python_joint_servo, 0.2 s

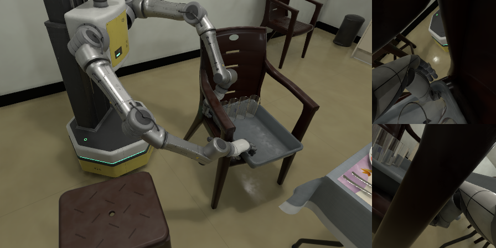R joints 48 41 -69 48 -8 18 76, 823 -247 460, 36 27 -89, 72 53 45, 41, tips 14 22 134, 25 79 135, 6 79 135, -11 80 131. L joints 102 10 -132 64 164 -51 -110, 631 12 482, 21 20 -96, 75 59 29, 35, tips 14 -25 134, 25 -77 136, 6 -77 135, -11 -77 131. Torso joints 398. Camera 649 -1069 1337, -11 73 -67, 98 20 7
right.servo_j([0.843, 0.709, -1.211, 0.844, -0.131, 0.322, 1.320])
right.gripper.move(0.041)
right.move_thumb(0.014, 0.022, 0.134)
right.move_index(0.025, 0.079, 0.135)
right.move_middle(0.006, 0.079, 0.135)
right.move_ring(-0.011, 0.080, 0.131)
left.servo_j([1.785, 0.169, -2.306, 1.111, 2.861, -0.892, -1.922])
left.gripper.move(0.035)
left.move_thumb(0.014, -0.025, 0.134)
left.move_index(0.025, -0.077, 0.136)
left.move_middle(0.006, -0.077, 0.135)
left.move_ring(-0.011, -0.077, 0.131)
torso.move(0.398)

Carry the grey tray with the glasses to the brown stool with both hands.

right.servo_j([0.788, 0.647, -1.086, 0.784, -0.104, 0.375, 1.188])
right.gripper.move(0.034)
right.move_thumb(0.014, 0.027, 0.134)
right.move_index(0.025, 0.077, 0.135)
right.move_middle(0.006, 0.078, 0.135)
right.move_ring(-0.011, 0.074, 0.131)
left.gripper.move(0.036)
left.move_middle(0.006, -0.076, 0.135)
